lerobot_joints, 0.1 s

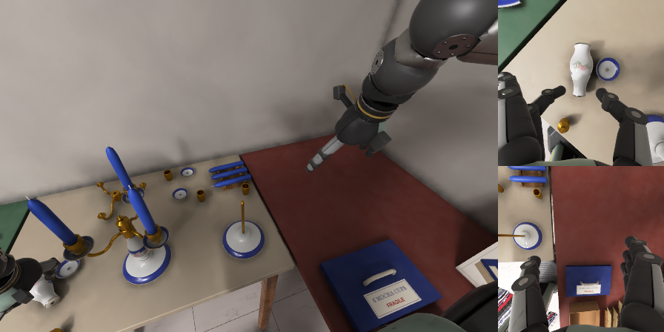R joints 168 62 -139 133 -83 19 -125, 432 -358 311, 33 -10 -94, 6 -99 13, 126, tips 0 -75 145, 23 74 147, 0 74 147, -23 74 147. L joints 118 60 -130 127 -75 -22 -77, 475 374 84, 31 26 -92, 64 -77 0, 47, tips 0 33 145, 23 -98 133, 0 -32 147, -23 -102 129. Torso joints 685. Base. Camera 133 -29 620, 71 -25 -66, -34 -94 0
{"right_j1.pos": 168.4, "right_j2.pos": 61.9, "right_j3.pos": -138.8, "right_j4.pos": 132.8, "right_j5.pos": -83.4, "right_j6.pos": 18.9, "right_j7.pos": -125.4, "right_grip.pos": 100, "right_thumb_x.pos": 0.0, "right_thumb_y.pos": -75.3, "right_thumb_z.pos": 145.1, "right_index_x.pos": 23.0, "right_index_y.pos": 73.6, "right_index_z.pos": 146.7, "right_middle_x.pos": 0.0, "right_middle_y.pos": 73.6, "right_middle_z.pos": 146.7, "right_ring_x.pos": -23.0, "right_ring_y.pos": 73.6, "right_ring_z.pos": 146.7, "left_j1.pos": 117.6, "left_j2.pos": 60.0, "left_j3.pos": -129.9, "left_j4.pos": 127.3, "left_j5.pos": -75.1, "left_j6.pos": -21.7, "left_j7.pos": -76.8, "left_grip.pos": 38, "left_thumb_x.pos": 0.0, "left_thumb_y.pos": 33.2, "left_thumb_z.pos": 144.9, "left_index_x.pos": 23.0, "left_index_y.pos": -98.4, "left_index_z.pos": 132.9, "left_middle_x.pos": 0.0, "left_middle_y.pos": -31.9, "left_middle_z.pos": 146.7, "left_ring_x.pos": -23.0, "left_ring_y.pos": -102.3, "left_ring_z.pos": 129.3, "t1.pos": 685.4, "forward.pos": 0.0, "left.pos": 0.0, "turn_left.pos": 0.0}

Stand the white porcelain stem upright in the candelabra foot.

{"right_j1.pos": 168.3, "right_j2.pos": 61.9, "right_j3.pos": -138.8, "right_j4.pos": 132.8, "right_j5.pos": -83.4, "right_j6.pos": 18.9, "right_j7.pos": -125.4, "right_grip.pos": 100, "right_thumb_x.pos": 0.0, "right_thumb_y.pos": -75.3, "right_thumb_z.pos": 145.1, "right_index_x.pos": 23.0, "right_index_y.pos": 73.6, "right_index_z.pos": 146.8, "right_middle_x.pos": 0.0, "right_middle_y.pos": 73.6, "right_middle_z.pos": 146.8, "right_ring_x.pos": -23.0, "right_ring_y.pos": 73.6, "right_ring_z.pos": 146.8, "left_j1.pos": 115.4, "left_j2.pos": 59.8, "left_j3.pos": -130.3, "left_j4.pos": 126.3, "left_j5.pos": -73.4, "left_j6.pos": -23.6, "left_j7.pos": -77.5, "left_grip.pos": 38, "left_thumb_x.pos": 0.0, "left_thumb_y.pos": 33.5, "left_thumb_z.pos": 144.9, "left_index_x.pos": 23.0, "left_index_y.pos": -102.7, "left_index_z.pos": 128.6, "left_middle_x.pos": 0.0, "left_middle_y.pos": -32.2, "left_middle_z.pos": 146.7, "left_ring_x.pos": -23.0, "left_ring_y.pos": -102.3, "left_ring_z.pos": 129.4, "t1.pos": 685.4, "forward.pos": 0.0, "left.pos": 0.0, "turn_left.pos": 0.0}
